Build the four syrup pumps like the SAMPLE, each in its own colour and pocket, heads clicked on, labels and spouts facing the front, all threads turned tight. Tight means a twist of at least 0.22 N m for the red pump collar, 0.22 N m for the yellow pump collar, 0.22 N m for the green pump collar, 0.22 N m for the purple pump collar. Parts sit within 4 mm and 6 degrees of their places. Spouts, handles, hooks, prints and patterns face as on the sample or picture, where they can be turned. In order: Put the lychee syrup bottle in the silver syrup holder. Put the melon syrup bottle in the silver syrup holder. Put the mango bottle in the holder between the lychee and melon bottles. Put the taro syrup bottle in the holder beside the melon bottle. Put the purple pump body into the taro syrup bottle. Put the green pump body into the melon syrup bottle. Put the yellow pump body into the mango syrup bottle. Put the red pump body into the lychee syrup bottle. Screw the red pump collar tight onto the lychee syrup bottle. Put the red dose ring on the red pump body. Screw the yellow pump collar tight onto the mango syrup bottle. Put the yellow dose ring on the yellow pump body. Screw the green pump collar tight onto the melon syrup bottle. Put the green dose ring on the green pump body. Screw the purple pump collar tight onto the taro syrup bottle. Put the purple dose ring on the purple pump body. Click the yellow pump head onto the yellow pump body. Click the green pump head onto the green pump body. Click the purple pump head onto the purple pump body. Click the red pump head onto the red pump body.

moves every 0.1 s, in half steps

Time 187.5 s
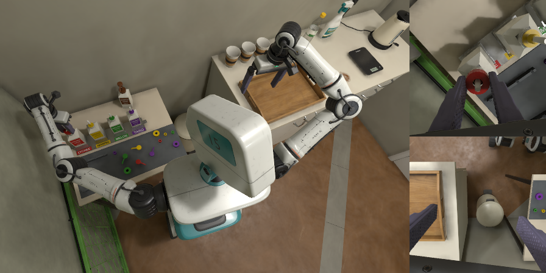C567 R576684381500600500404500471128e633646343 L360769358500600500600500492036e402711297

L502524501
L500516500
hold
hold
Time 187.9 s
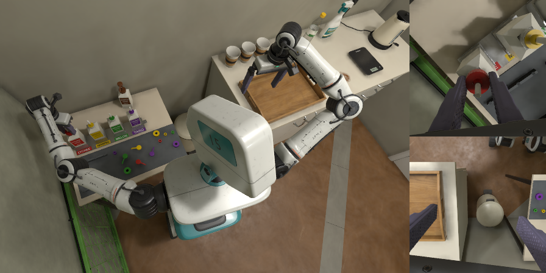C567 R576684381500600500404500471128e633646343 L360771358500600500600500492036e402712297

hold
L499506502500548500500
L499506502500598500500
L500506500500614500500
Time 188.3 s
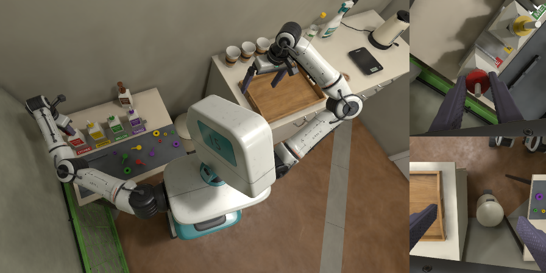C567 R576684381500600500404500471128e633646343 L360771359500600500591500458036e402712297

L500506500500614500500
L500506500500616500500
L500506500500616500500e498492496
L500506500500616500500
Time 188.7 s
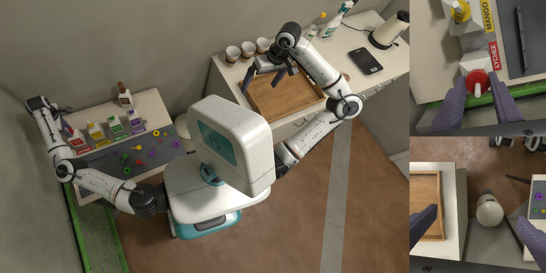C567 R576684381500600500404500471128e634646343 L360771359500600500526500403036e402711296

L500506500500616500500
L500506500500616500500
L500506500500616500500
L500506500500616500500
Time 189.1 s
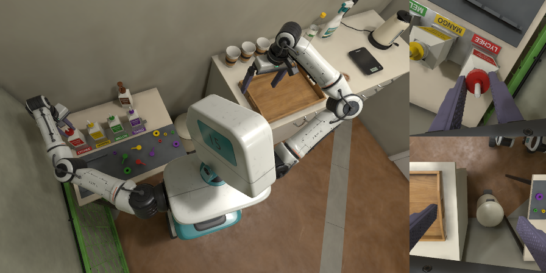C567 R576684381500600500404500471128e634646343 L360771359500600500442500418036e401710296

L500506500500616500500
L500506500500616500500e497494493
L500506500500616500500
L500506500500616500500
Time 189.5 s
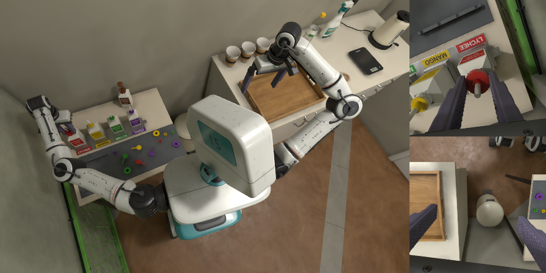C567 R576684381500600500404500471128e633646343 L360772359500600500400500492036e401709296

L500506500500616500500
L500506500500616500500
L500506500500618500500
L498506499500618500500
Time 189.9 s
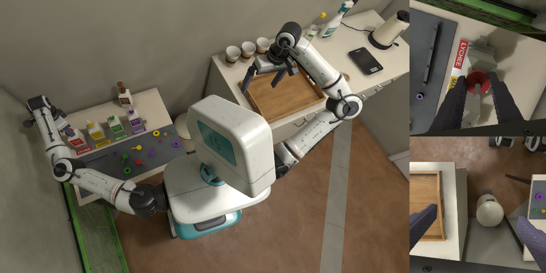C567 R576684381500600500404500471128e633646343 L360772359500600500430500572036e401708296

L498506499500616500500e497492498
L500506500500616500500
L500506500500616500500
L500506500500616500500
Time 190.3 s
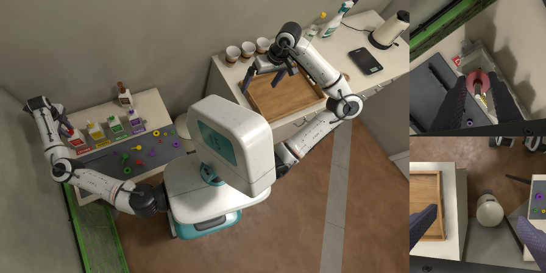C567 R576684381500600500404500471128e634646343 L360772358500600500510500599036e400707295

L500506500500608500514
L499506502500568500500
hold
hold
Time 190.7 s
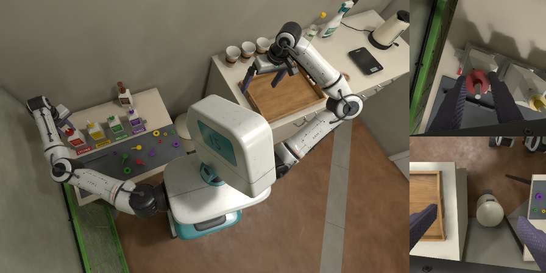C567 R576684381500600500404500471128e634646343 L360772359500600500558500581046e400707295

L500504500
hold
hold
hold
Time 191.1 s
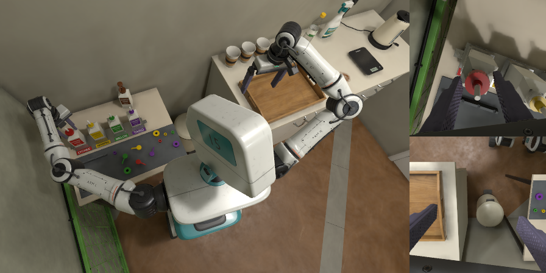C567 R576684381500600500404500471128e634646343 L360773359500600500558500581050e400707295

hold
L500500500500452500500
L500498500500402500500
L500500500500384500500
